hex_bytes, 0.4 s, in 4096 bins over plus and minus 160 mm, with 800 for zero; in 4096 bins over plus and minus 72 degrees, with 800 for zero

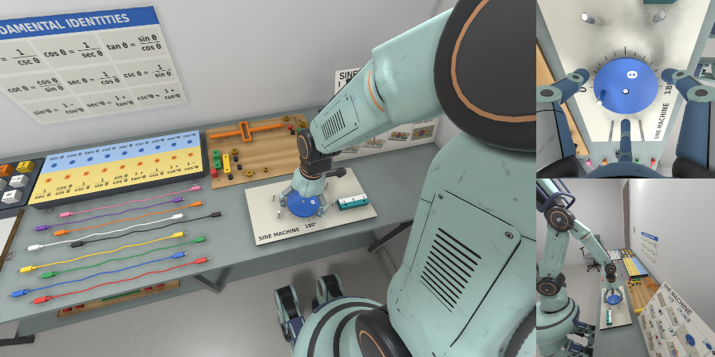R 108 587 309, 1 100 0, -30 0 -95, 111, tips 0 -64 147, 55 31 147, -55 32 147. Base. Camera 635, 0 84 55, 100 0 0

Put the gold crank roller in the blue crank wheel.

5F36BE5B780080080069A8008CE80175079E80189F7A3800800800800
